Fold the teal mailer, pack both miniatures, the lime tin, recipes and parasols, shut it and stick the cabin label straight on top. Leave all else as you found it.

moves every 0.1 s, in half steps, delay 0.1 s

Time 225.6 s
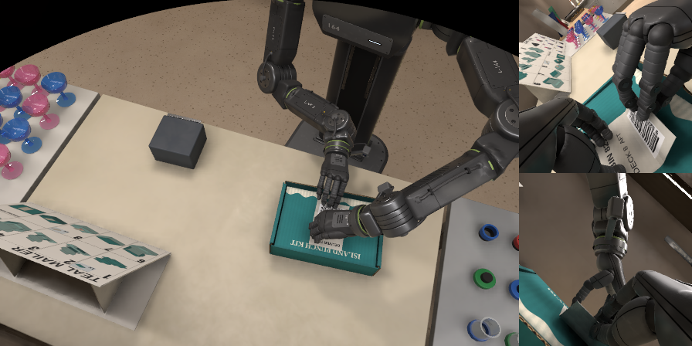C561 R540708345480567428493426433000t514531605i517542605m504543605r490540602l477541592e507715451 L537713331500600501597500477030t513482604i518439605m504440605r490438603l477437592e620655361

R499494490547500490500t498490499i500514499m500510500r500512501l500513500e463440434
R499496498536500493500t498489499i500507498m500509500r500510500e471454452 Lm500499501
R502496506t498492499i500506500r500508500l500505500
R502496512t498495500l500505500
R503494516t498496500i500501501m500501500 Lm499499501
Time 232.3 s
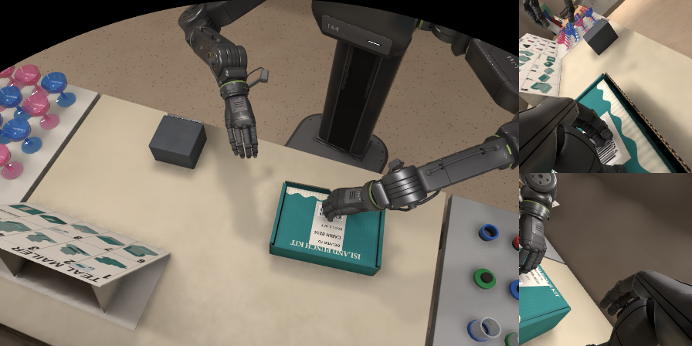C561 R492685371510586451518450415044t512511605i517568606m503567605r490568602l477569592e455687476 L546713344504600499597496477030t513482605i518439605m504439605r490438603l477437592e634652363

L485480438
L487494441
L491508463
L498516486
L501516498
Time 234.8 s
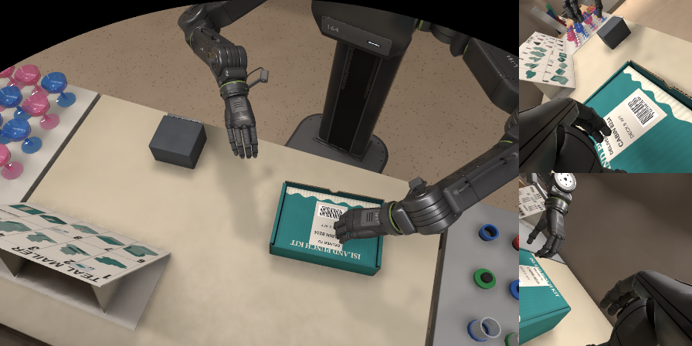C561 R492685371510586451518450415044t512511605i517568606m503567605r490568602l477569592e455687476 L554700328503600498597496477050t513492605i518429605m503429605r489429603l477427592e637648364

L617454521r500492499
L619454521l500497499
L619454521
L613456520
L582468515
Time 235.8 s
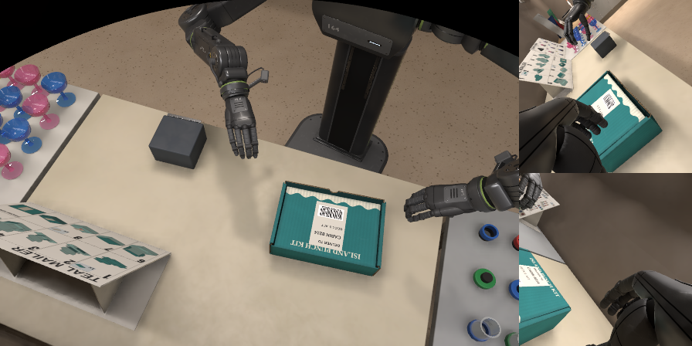C561 R492685371510586451518450415044t512511605i517568606m503567605r490568602l477569592e455687476 L586688332504600499597496477070t513502605i518419605m503420605r489419602l477419589e659648376

hold
hold
R500498506
hold
hold
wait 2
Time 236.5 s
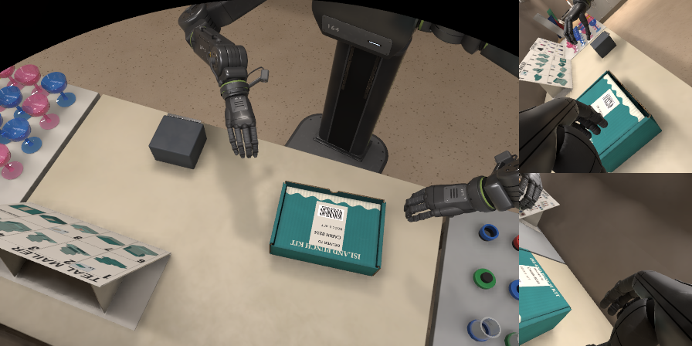C561 R492685371510586451518450415044t512511605i517568606m503567605r490568602l477569592e455687476 L586688332504600499597496477070t513502605i518419605m503420605r489419602l477419589e659648376

hold
hold
hold
hold
hold
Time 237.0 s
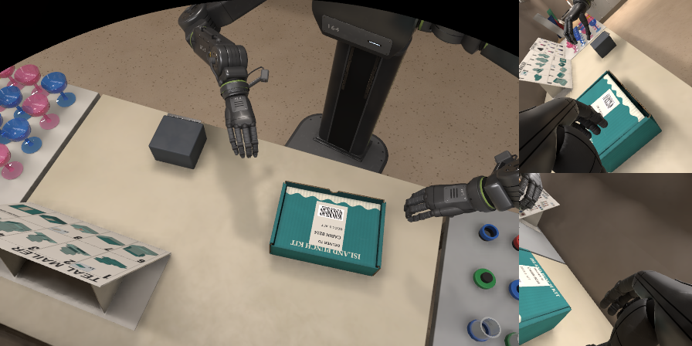C561 R492685371510586451518450415044t512511605i517568606m503567605r490568602l477569592e455687476 L586688332504600499597496477070t513502605i518419605m503420605r489419602l477419589e659648376

hold
hold
hold
hold
hold
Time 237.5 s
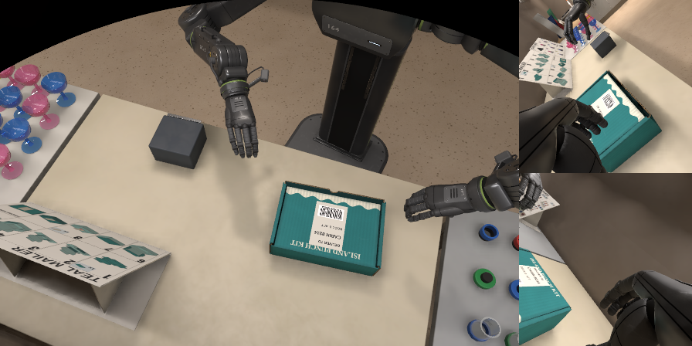C561 R492685371510586451518450415044t512511605i517568606m503567605r490568602l477569592e455687476 L586688332504600499597496477070t513502605i518419605m503420605r489419602l477419589e659648376

done
